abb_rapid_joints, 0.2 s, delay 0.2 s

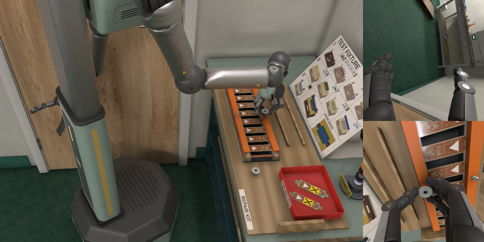R joints 14 1 25 80 -55 -97 -113, 508 -332 851, -1 -1 -100, -81 59 1, 23, tips 0 -17 144, 23 13 145, 0 24 147, -23 12 145. L joints 5 -6 120 33 58 4 -150, -218 254 655, -87 -17 -47, -50 39 77, 126, tips 0 76 145, 23 -74 147, 0 -74 147, -23 -74 147. Torso joints 903. Base. Camera -353 -1021 1845, 39 58 -71, 85 -53 3
T_ROB_R: MoveAbsJ [14.4,1.0,24.8,80.2,-54.8,-96.9,-113.4], vmax, fine, tool0;
T_ROB_R: g_MoveTo 23.1;
T_ROB_R: Set_thumb [0.0,-17.3,143.9];
T_ROB_R: Set_index [23.0,12.6,144.8];
T_ROB_R: Set_middle [0.0,23.6,146.8];
T_ROB_R: Set_ring [-23.0,12.0,145.0];
T_ROB_L: MoveAbsJ [5.3,-5.6,120.2,32.6,58.4,4.1,-150.1], vmax, fine, tool0;
T_ROB_L: g_MoveTo 126.1;
T_ROB_L: Set_thumb [0.0,75.7,144.9];
T_ROB_L: Set_index [23.0,-74.1,146.5];
T_ROB_L: Set_middle [0.0,-74.1,146.5];
T_ROB_L: Set_ring [-23.0,-74.1,146.5];
Set_torso [903.4];
Set_base [0.0,0.0,0.0];

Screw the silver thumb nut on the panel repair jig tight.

T_ROB_R: MoveAbsJ [10.4,1.0,19.6,85.1,-30.4,-96.2,-78.1], vmax, fine, tool0;
T_ROB_R: g_MoveTo 7.5;
T_ROB_R: Set_thumb [0.0,-0.8,136.8];
T_ROB_R: Set_index [23.0,6.6,143.0];
T_ROB_R: Set_middle [0.0,8.6,142.9];
T_ROB_R: Set_ring [-23.0,5.9,143.2];
T_ROB_L: MoveAbsJ [5.3,-5.5,120.2,32.5,58.4,4.2,-150.1], vmax, fine, tool0;
Set_base [-0.1,0.1,0.0];
